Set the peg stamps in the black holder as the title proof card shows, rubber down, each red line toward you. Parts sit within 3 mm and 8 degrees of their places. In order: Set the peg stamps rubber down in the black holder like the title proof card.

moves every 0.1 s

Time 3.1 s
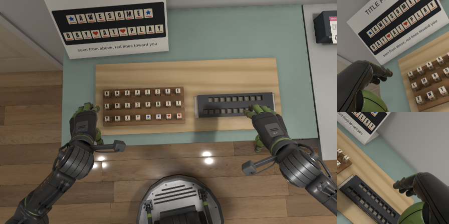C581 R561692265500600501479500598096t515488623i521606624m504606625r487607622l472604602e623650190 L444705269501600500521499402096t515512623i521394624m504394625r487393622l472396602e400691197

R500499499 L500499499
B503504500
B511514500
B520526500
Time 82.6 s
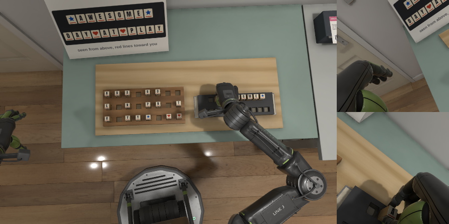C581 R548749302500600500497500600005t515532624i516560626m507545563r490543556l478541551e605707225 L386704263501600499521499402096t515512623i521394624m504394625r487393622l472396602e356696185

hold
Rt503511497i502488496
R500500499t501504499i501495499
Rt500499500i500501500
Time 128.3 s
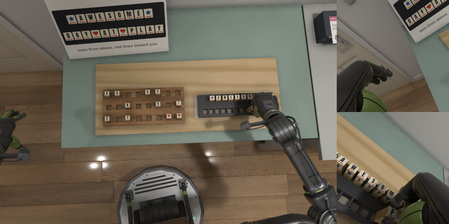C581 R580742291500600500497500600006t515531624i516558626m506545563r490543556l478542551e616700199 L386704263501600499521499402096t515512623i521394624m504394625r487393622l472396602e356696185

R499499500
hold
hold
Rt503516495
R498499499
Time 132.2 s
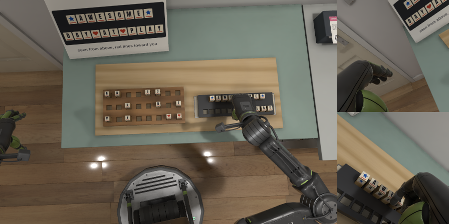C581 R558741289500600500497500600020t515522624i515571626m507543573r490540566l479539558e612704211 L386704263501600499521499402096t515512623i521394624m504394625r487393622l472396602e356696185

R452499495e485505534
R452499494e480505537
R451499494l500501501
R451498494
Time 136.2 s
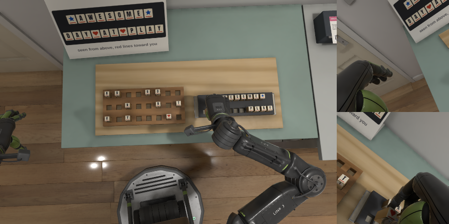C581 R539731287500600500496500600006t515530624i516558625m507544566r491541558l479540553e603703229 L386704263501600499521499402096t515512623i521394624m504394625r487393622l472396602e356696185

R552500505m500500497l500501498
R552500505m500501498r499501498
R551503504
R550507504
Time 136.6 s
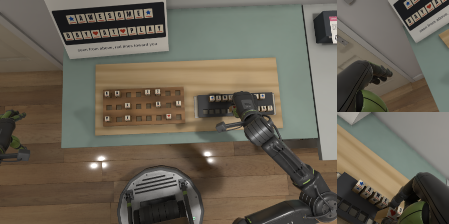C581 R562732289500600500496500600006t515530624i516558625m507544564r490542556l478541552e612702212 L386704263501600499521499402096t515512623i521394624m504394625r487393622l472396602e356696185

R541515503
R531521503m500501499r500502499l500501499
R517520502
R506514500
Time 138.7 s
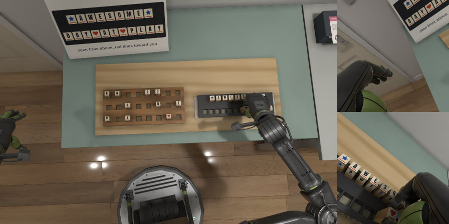C581 R573744291500600501496499600007t515530624i516558625m507545563r490543555l478542551e615701202 L386704263501600499521499402096t515512623i521394624m504394625r487393622l472396602e356696185

R500504499500500501500
R500505499
R499505499
R499504499
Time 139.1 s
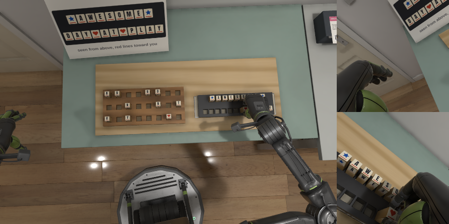C581 R573746291500600501496499600007t515530624i516558625m507545563r490543555l478542551e615701202 L386704263501600499521499402096t515512623i521394624m504394625r487393622l472396602e356696185

R500505499
R500505499
R500503499
R499501499
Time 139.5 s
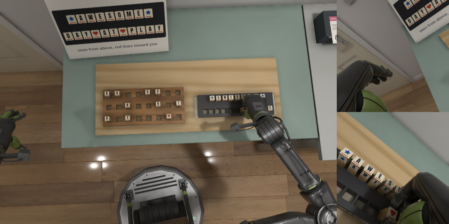C581 R573749291500600501496499600007t515530624i516558625m507545563r490543555l478542551e615701202 L386704263501600499521499402096t515512623i521394624m504394625r487393622l472396602e356696185

hold
hold
hold
Rt501508498i501493498
R500500500t500499500i500499500
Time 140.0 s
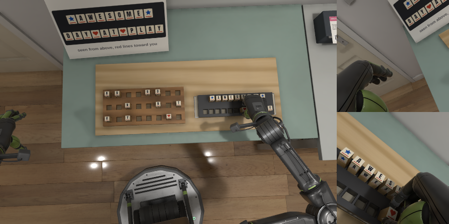C581 R573749291500600501496499600007t515530624i516558626m507545563r490543555l478542551e615701202 L386704263501600499521499402096t515512623i521394624m504394625r487393622l472396602e356696185

Rt500498500i500502500
Rt500496500i500504500
R500498499t500491500i499512499m500500502r500499502l500499501
R500495499i499512499m500498507r500496504l501497503
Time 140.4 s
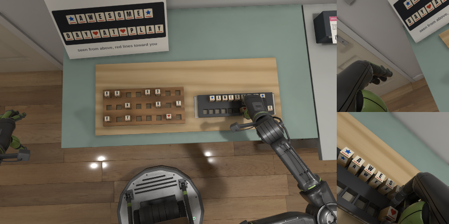C581 R573749291500600500496500600014t515525624i516563626m507545563r490543556l478542551e615701202 L386704263501600499521499402096t515512623i521394624m504394625r487393622l472396602e356696185

R499490500t500497500i499508500m500499505r500499505l500499504
R496485500t500501500m499499508r500499503l501498504
R483482501r500500506l501499506
R468482502m500500505
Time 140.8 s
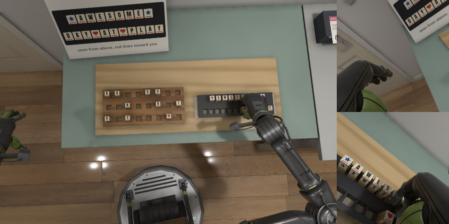C581 R570744291499600501496499600021t515522624i515572626m506543572r490541561l479539556e615701204 L386704263501600499521499402096t515512623i521394624m504394625r487393622l472396602e356696185

R457488504m500500502r500500504l500500503
R451495505r500500502
R449499504m500500501e481507541
R448499504
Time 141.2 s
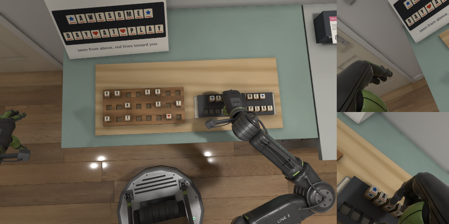C581 R549741293499600500496500600020t515523624i515572626m506543574r490540566l478539559e608705220 L386704263501600499521499402096t515512623i521394624m504394625r487393622l472396602e356696185

R448498504
R449499503
R449499503
R450499503
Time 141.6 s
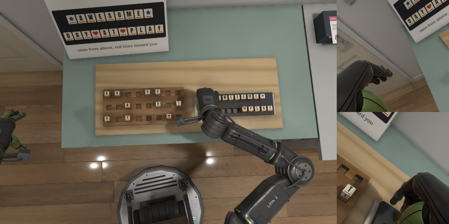C581 R526741295500600500496500600020t515523624i515572626m506543574r490540566l478539559e595708238 L386704263501600499521499402096t515512623i521394624m504394625r487393622l472396602e356696185

R455502503e467502530
R463505502
R477507501501501500500
R489509500
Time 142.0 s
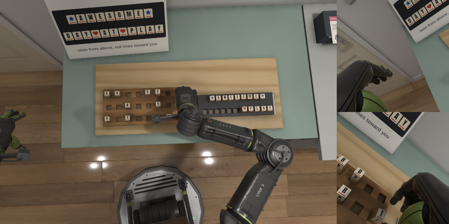C581 R510743297500600500497500600020t515523624i515572626m506543574r490540566l478539559e583710248 L386705263501600499521499402096t515512623i521394624m504394625r487393622l472396602e356696185

R497506500500500500500
R500501499
hold
hold
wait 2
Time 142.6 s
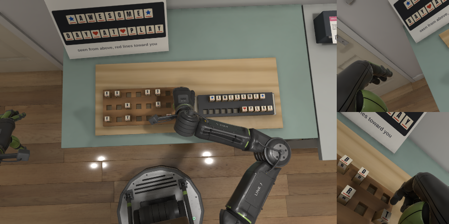C581 R509745297500600500497500600020t515523624i515572626m506543574r490540566l478539559e582710249 L386704263501600499521499402096t515512623i521394624m504394625r487393622l472396602e356696185

R501499500
R502499500
hold
hold
hold
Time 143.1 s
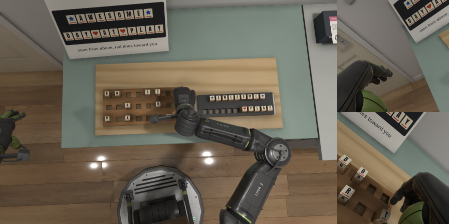C581 R509745297500600500497500600020t515523624i515572626m506543574r490540566l478539559e582710248 L386704263501600499521499402096t515512623i521394624m504394625r487393622l472396602e356696185

R500505499t500505500i501494500
R501511499
R501512499500499500500i500494500
R501510499t500504500i500494500
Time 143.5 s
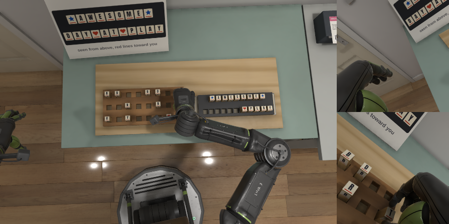C581 R509749297500600500496500600013t515527624i515565626m506543574r490540566l478539559e582712248 L386704263501600499521499402096t515512623i521394624m504394625r487393622l472396602e356696185

Rt500504500i500494500
R501501499t500504500i501494500
Rt500504500i501494500
R500498499t499501499i500496499
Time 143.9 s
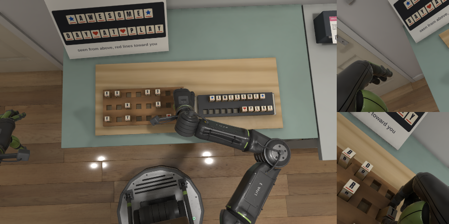C581 R509750297500600500496500600007t515530625i516560626m506544574r490540566l478539559e583713248 L386704263501600499521499402096t515512623i521394624m504394625r487393622l472396602e356696185

R500493499t500507498i501492497m500500498r500500499l501500499
R501485499t501513496i502487495m500500497r500500497l501500497
R502473499t502515496i502487495
R504463499t502515495i502487495m500500497r500500497
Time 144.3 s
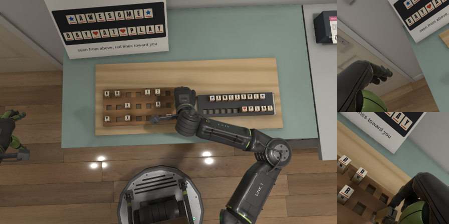C581 R510742297500600500496500600006t515531624i516559625m507544572r490540563l479539557e582711248 L386704263501600499521499402096t515512623i521394624m504394625r487393622l472396602e356696185

R516463498t502515496m500500497r500500497l501501498e510481495
R531468497m500500497l501501498
R542481495m500500497r500500497l500500498
R548493494m500500497l500500498
